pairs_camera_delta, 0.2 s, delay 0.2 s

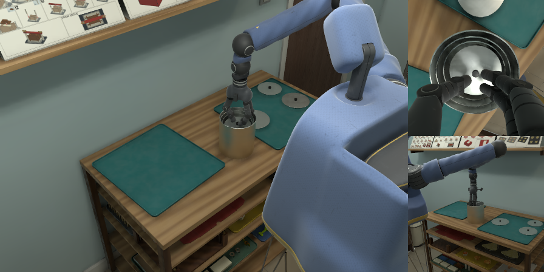R 148 -74 1797, 0 79 62, 91 26 -33, 16, tips 0 -20 177, 15 18 178, -15 18 178. Base. Camera 2081, -1 -78 -63

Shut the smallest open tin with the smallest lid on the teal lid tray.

position x=+1 y=-25 z=-20 grip=+1 thumb thumb_x=+0 thumb_y=-1 thumb_z=+0 index index_x=+0 index_y=+0 index_z=+0 middle middle_x=+0 middle_y=+0 middle_z=+0 | base forward=+0 left=+0 turn_left=+0.0
